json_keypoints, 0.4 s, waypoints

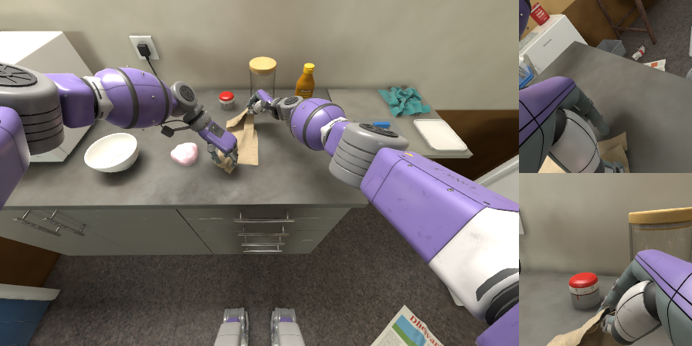R 696 46 968, 20 69 -70, 96 2 29, 0, tips 9 44 121, 17 51 124, 6 45 63, -10 43 56. L 479 109 930, -1 -1 -100, 31 95 -1, 23, tips 15 -20 124, 16 -71 125, 6 -44 74, -10 -40 66. Base. Head 0 54. Camera 92 0 1412, 58 0 -81, 0 -100 0
{"right": {"points": [671.2, -36.9, 1051.9, 686.0, 45.5, 965.3, 705.1, 45.8, 971.2], "thumb": [8.9, 44.5, 121.2], "index": [17.5, 50.9, 123.6], "middle": [6.5, 45.1, 62.6], "ring": [-9.8, 42.7, 56.0]}, "left": {"points": [480.5, 109.9, 1049.8, 486.2, 129.2, 929.6, 472.8, 88.6, 930.0], "thumb": [15.2, -19.6, 124.0], "index": [15.6, -71.0, 125.0], "middle": [6.5, -43.8, 74.1], "ring": [-10.0, -40.0, 66.1]}, "base": [0.0, 0.0, 0.000], "head": [-0.001, 0.950]}

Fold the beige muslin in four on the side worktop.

{"right": {"points": [671.3, -36.9, 1051.7, 686.0, 45.5, 965.2, 705.1, 45.8, 971.0], "thumb": [18.6, 70.7, 107.5], "index": [22.7, 24.0, 107.1], "middle": [6.5, 44.4, 63.3], "ring": [-9.8, 41.9, 56.5]}, "left": {"points": [480.4, 109.5, 1049.4, 486.0, 128.2, 929.2, 473.0, 88.7, 929.6], "thumb": [15.0, -21.4, 124.3], "index": [15.3, -72.8, 125.1], "middle": [5.5, -43.8, 74.1], "ring": [-10.0, -40.0, 66.9]}, "base": [-0.1, 0.1, 0.000], "head": [-0.001, 0.949]}
